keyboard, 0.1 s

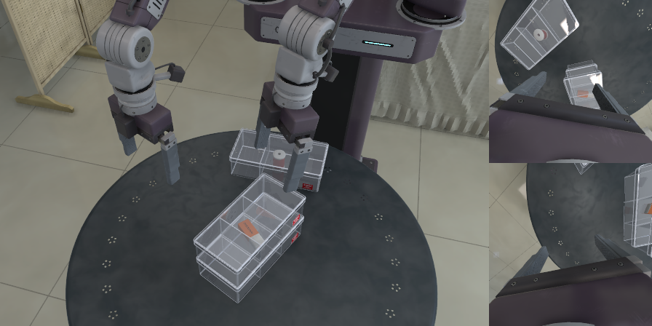R -185 669 638, 0 100 0, 77 0 -64, 110. L 52 642 608, -14 99 -7, 41 -1 -91, 110. Camera 1511, -1 73 69, 100 1 0

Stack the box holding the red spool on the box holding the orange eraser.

L> d5 f2 w13 e4
